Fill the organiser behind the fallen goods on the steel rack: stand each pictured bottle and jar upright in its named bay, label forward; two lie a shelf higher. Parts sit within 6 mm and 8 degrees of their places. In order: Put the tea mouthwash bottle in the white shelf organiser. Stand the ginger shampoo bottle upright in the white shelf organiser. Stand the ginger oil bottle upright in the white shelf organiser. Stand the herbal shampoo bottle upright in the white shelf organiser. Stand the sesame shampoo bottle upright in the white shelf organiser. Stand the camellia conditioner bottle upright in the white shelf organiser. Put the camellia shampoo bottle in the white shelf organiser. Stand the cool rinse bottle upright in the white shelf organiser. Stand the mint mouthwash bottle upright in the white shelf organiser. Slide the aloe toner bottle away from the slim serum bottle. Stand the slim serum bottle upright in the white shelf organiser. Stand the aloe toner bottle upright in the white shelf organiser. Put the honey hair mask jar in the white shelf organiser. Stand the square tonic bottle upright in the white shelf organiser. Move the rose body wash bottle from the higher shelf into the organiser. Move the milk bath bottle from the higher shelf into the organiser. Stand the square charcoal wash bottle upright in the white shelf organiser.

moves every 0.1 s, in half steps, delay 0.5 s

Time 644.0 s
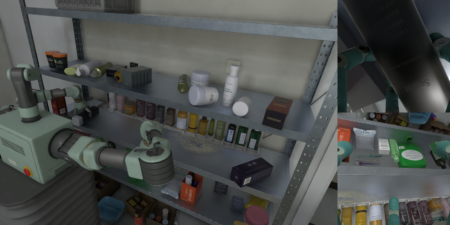C527 R484671456491592537427468561118t500433647i558533647m442534647e500605365 L345693608504594534594508467058t500557646i521483643m479484644e291635540

L498480469503512493500
L497482475502510494500
hold
hold
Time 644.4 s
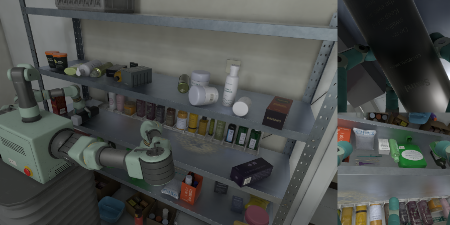C527 R485671456491592537427468561118t500433647i558533647m442534647e499605365 L345691605507594534592507462058t500557646i521483644m479484643e287635539

L500492496
hold
hold
hold
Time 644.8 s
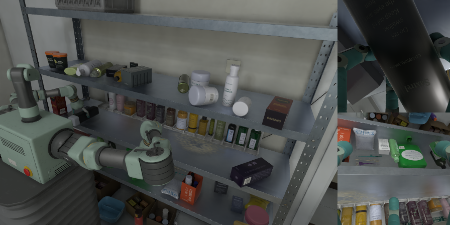C527 R484671456491592537427468561118t500433647i558533647m442534647e500605365 L345689600513593534589504455058t500557646i521483644m479484643e282634536

hold
Li496528491
L500494496
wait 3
L498490488502506496500
L499486476502516496500
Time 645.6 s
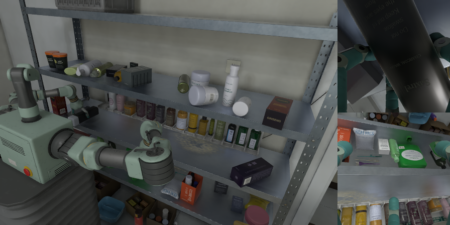C527 R484671456491592537427468561118t500433647i558533647m442534647e500605365 L345689599513593534589504454058t500557646i521483644m479484643e281634536

L499482452502532496500
L498480428502548496500
L498480406502562496500
L501480394500572496500
L503482389501576498500
